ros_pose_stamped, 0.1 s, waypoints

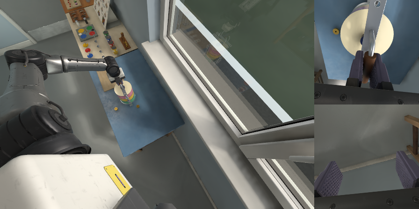R -288 -111 166, 0 0 -100, 42 91 0, 94. L 327 546 258, 0 0 -100, 95 -31 0, 15. Base. Head 46 69. Camera 199 40 1001, 25 26 -93, 72 -69 0
right_pose: {position: {x: -0.2876, y: -0.1111, z: 0.1660}, orientation: {x: 0.217, y: 0.976, z: -0.001, w: 0.001}}
right_gripper: {position: 0.0940}
left_pose: {position: {x: 0.3270, y: 0.5456, z: 0.2576}, orientation: {x: -0.810, y: -0.587, z: -0.002, w: 0.001}}
left_gripper: {position: 0.0151}
base: {forward: 0.0000, left: 0.0000, turn_left: 0.000}
head: {pan: 0.809, tilt: 1.201}

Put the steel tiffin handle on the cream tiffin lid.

right_pose: {position: {x: -0.2880, y: -0.1109, z: 0.1667}, orientation: {x: 0.217, y: 0.976, z: -0.001, w: 0.001}}
left_pose: {position: {x: 0.3272, y: 0.5458, z: 0.2519}, orientation: {x: -0.810, y: -0.587, z: -0.002, w: 0.001}}
left_gripper: {position: 0.0000}
base: {forward: -0.0002, left: -0.0005, turn_left: 0.000}
head: {pan: 0.804, tilt: 1.200}
